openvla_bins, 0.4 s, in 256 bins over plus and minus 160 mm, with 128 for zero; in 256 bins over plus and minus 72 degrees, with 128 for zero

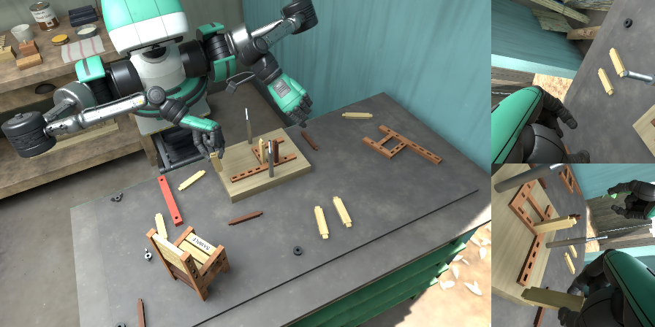R -89 -21 952, 24 94 24, 97 -24 -1, 7, tips 16 32 124, 15 63 125, 6 45 63, -10 43 56, -22 41 51. L 149 -123 933, 52 42 74, -37 -67 64, 18, tips 15 -24 124, 15 -70 125, 7 -43 74, -10 -40 66, -22 -39 60. Base. Camera 843, -9 -67 -74

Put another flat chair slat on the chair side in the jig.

157 126 139 108 116 116 0 128 128 128 128 128 128 128 128 128 128 128 128 128 128 128 128 128 128 128 128 128 48 128 128 128 128 128 128 128 128 128 128 128 128 128 128 128 128 128 128
